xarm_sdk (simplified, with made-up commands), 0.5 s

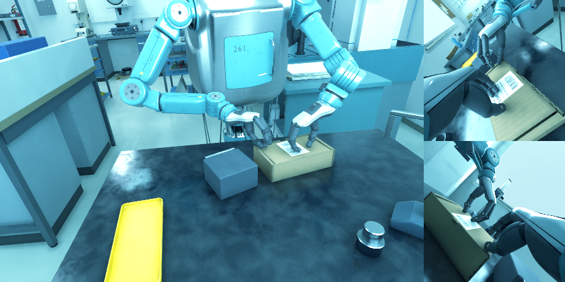R 419 -95 81, 60 23 -76, 72 26 64, 17, tips 16 32 124, 21 63 125, 4 64 126. L 472 8 75, 0 0 -100, 4 100 -1, 28, tips 16 -25 124, 21 -68 125, 4 -67 125. Base. Camera 1023 -439 477, -84 25 -48, 32 94 -8
right.set_servo_cartesian([419.1, -95.4, 81.2, 139.9, -0.3, 110.2])
right.set_gripper_position(154)
right.move_thumb(15.5, 31.5, 124.2)
right.move_index(21.4, 63.4, 125.5)
right.move_middle(3.6, 64.4, 125.7)
left.set_servo_cartesian([471.5, 8.3, 74.9, -179.7, -0.1, 177.9])
left.set_gripper_position(247)
left.move_thumb(15.6, -24.8, 124.3)
left.move_index(20.9, -68.4, 125.2)
left.move_middle(3.9, -66.8, 124.6)
base.move(0.0, 0.0, 0.0)

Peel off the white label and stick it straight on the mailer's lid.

right.set_servo_cartesian([420.7, -96.1, 76.9, 140.1, 0.0, 110.1])
right.set_gripper_position(321)
right.move_thumb(12.4, 12.9, 125.6)
right.move_index(21.4, 67.4, 125.5)
right.move_middle(3.6, 67.4, 125.7)
left.set_servo_cartesian([488.2, 9.0, 73.4, -180.0, 0.0, 178.0])
left.set_gripper_position(305)
left.move_thumb(14.6, -21.1, 125.2)
left.move_index(21.0, -72.6, 126.2)
left.move_middle(3.2, -75.1, 126.7)
